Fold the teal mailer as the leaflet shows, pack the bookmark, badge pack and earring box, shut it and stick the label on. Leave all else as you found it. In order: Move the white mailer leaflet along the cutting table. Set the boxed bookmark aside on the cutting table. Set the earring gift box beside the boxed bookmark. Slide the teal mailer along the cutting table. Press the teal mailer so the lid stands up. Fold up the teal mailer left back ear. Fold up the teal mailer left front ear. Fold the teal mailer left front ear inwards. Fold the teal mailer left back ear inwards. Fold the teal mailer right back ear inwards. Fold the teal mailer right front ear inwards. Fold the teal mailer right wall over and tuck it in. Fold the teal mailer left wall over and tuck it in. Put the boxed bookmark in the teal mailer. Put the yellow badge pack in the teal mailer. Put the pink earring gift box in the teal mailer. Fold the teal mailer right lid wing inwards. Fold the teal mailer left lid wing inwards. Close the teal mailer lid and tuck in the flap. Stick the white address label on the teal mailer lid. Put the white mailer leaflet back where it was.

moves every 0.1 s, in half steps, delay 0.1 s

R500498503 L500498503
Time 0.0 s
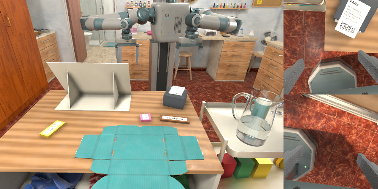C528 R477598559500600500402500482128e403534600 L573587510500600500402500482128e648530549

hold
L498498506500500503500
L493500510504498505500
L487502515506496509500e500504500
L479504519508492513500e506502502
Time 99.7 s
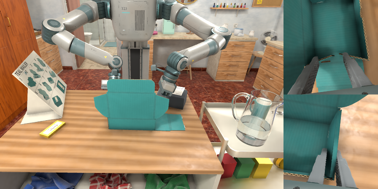C528 R466628438498585447400500504017e392532480 L516618428464593492500509600057e604540488

R498508503501502508500
R498508503502502507494
R498508503501502506494
R499508502501500506495
hold
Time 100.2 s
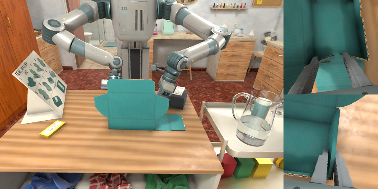C528 R465628438496585447400498504013e392532479 L516618428464593492500509600058e604540488

R502508501500500503497
hold
R502508501500500503497
hold
R502508501502500504497
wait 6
R500500500500500500500
hold
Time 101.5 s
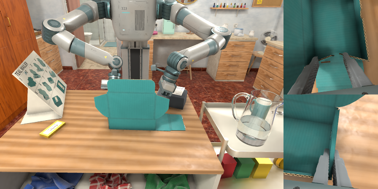C528 R465628438496585447400498504009e392532480 L516618428464593492500509600058e604540488

hold
hold
R500500500500500500500
hold
hold
hold
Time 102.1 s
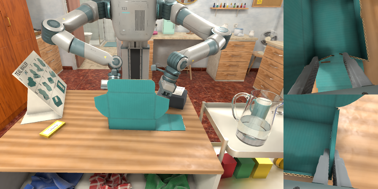C528 R465628438497585447400499504009e391532480 L516618428464593492500509600057e604540488

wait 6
R499500502501500506500
R497500500
R497500500501500506500
R497502500
hold
hold
L501504506
L501486506
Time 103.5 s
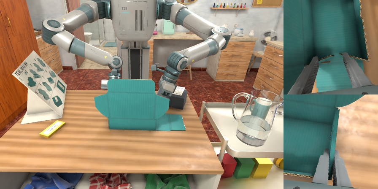C528 R465628438497585447400498504009e392532480 L516618428464593492500509600057e604540488

L501456506
L493432510
L462440524
L429470542501498498500
L410494541504486498500
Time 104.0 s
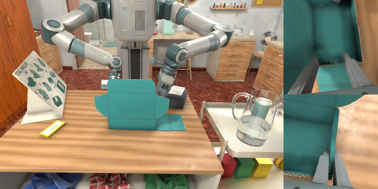C528 R465628438497585447400498504009e392532480 L514609431465594493500507600058e605536487

L414502526508470496496e438502467
L433502510512452494500
L450500503515440493494
L470500500518434493500
L480500500518430493500
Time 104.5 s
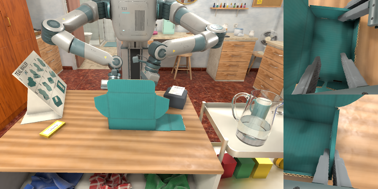C528 R465628438497585447400498504009e392532480 L499609434471595491472501596047e594536481

L488500499518430493500
L490498500518430493495
L490498500518430493500
L490498500519430491500e456502485
L489500502519428491500e456498485
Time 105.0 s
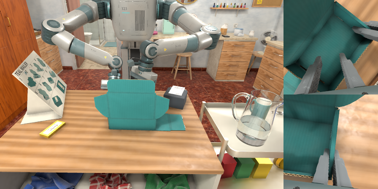C528 R465628438497585447400498504009e392532480 L496609434480598492428492569042e586537478

L489500502519428491496
L490500503518430493500
L489498502518432493500
L474498501515438493500
L453498500512448494485
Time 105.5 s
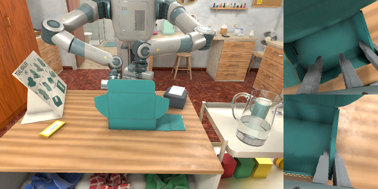C528 R465628438497585447400498504009e392532480 L494610434489599497403490524038e577537475

L419498495508468496500
L391500489504484498476e380498481
L375512485e366500486
L380524484
L417530488
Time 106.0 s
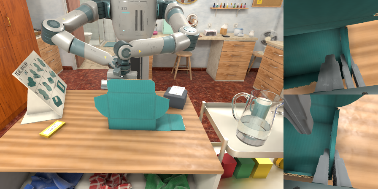C528 R465628438497585447400498504009e392532480 L474611432492600501400492504000e558537472

L459530495
L490526497
L502522501
L502516501
L502514501
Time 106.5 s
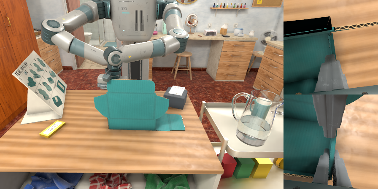C528 R464628438497585447400498504009e392532480 L466616430491600500400491504000e546540472

L502518501
L502522501
L502526501
L502530501
hold
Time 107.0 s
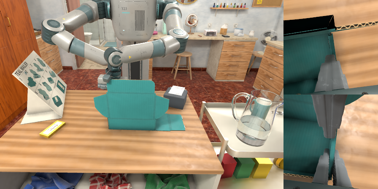C528 R464628438497585447400498504009e392532480 L466617430491600500401491505000e546541472

hold
hold
L503534502
L503538502
L503540502
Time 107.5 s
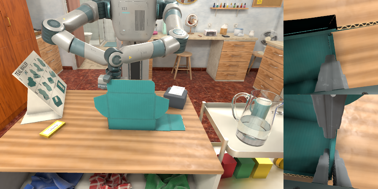C528 R464628438496585447400498504009e392532480 L466617430491600500401491505000e545541473

R502500501502500504507
R502500501500500503500
hold
hold
hold
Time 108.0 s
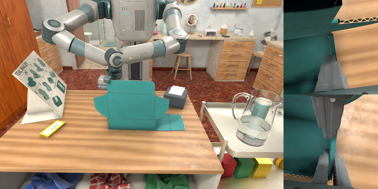C528 R464628438496585447400498504009e392532480 L467618430490600500401490504000e546542473

hold
hold
hold
hold
R502498501500500503505 L500502503
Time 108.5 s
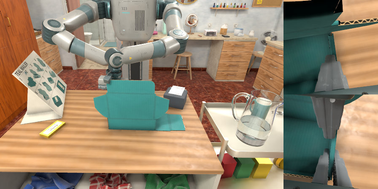C528 R464628438496585447400498504009e392532480 L467618430490600500401490504000e546542473

L506470505
L536440509
L570412517e583454489
R503504502 L598402525e610446492
R505508504 L613406529e616450498
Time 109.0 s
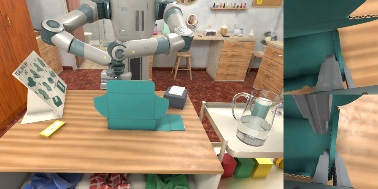C528 R464628438496585447400498504009e392532479 L473609431492600500400492504000e552538472

R503510502 L614410527
L617414527501500498500
L619420528502500497500
L624430534
L625454543501500496500
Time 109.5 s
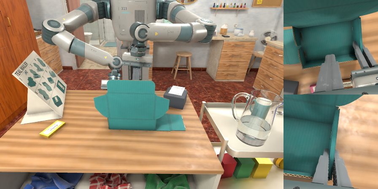C528 R465628438496585447400498504009e392532480 L496591437492600499400492505000e577529473

L624484551501500496500e609490541
L604532557e592514543
L583574556504500495500e575534543
L570604544e555552540
L568614525501500496500e548554540
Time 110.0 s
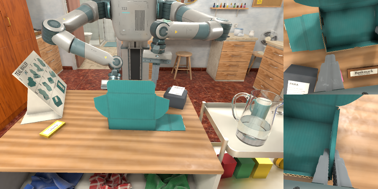C528 R465628438496585447400498504009e392532480 L519594448495600500400495504000e599528482

L580610499e545550540
L592598476498500496500e544534538
L600582455501500496500
L606568441
L608560431500500497500
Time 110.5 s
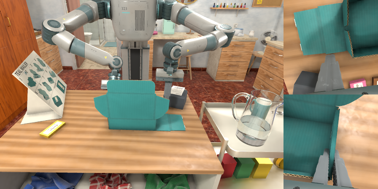C528 R465628438496585447400498504009e392532480 L537616445497600500400497504000e609537490

L608558428498500496500
L603564432
L590570439498500496500
L561564458498500496500
L530550480
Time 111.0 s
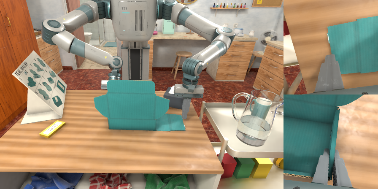C528 R465628438496585447400498504009e392532480 L558630431499600501400499504000e612541494

L508528493
hold
L499506502
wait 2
L487504501
L476502499500502500500
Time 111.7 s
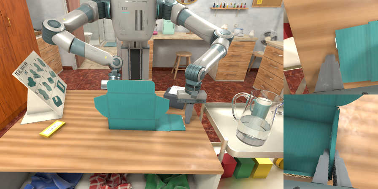C528 R465628438496585447400498504009e392532480 L560634429500600500400500505000e610543494

L471502499
L473502500
hold
L486500502
L488500503499500504500
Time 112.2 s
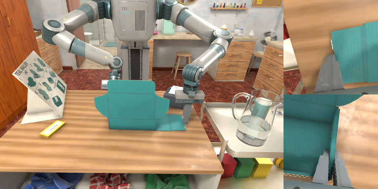C528 R465628438496585447400498504009e392532480 L558634429501600500400501505000e609544493

L488498503500500510500e505500504
L488496503501502516500e510500507
L488494503501502518500e514500511
L488492503501500523500e518506516
L488488503502500524500e517506515
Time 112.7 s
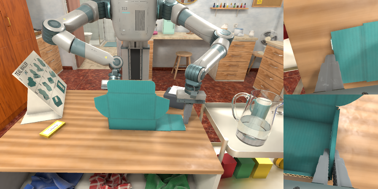C528 R465628438496585447400498504009e392532480 L558634429496600500400496505000e611543494

L486486502502500524500e515502513
L486482502502502521500e513502512
L483476503501500516500
L480468503
L473462503
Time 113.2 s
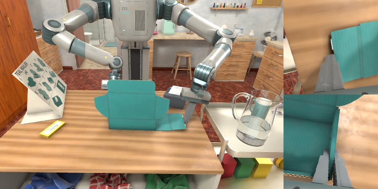C528 R465628438496585447400498504009e392533480 L558632429482598501402482505000e615544497

L468460503
L462460504
L456462505
L451468506
L446472505
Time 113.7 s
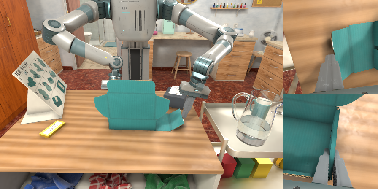C528 R465628438496585447400498504009e392533480 L554624429481598501402481504000e615541496

L439478505
L445482504499502502500
L461500506
L482518507496500502510
L502524507496498502509
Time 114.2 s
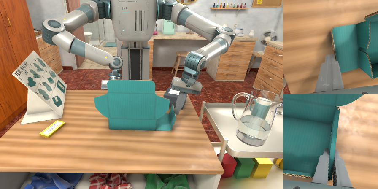C528 R465628438496585447400498504009e392533480 L544620429480598501402480505000e612540494

L516518505494498501526
L520508503494500501500
L519504504494500501536
L505490506493498502500e518492513
L491474508491498506506
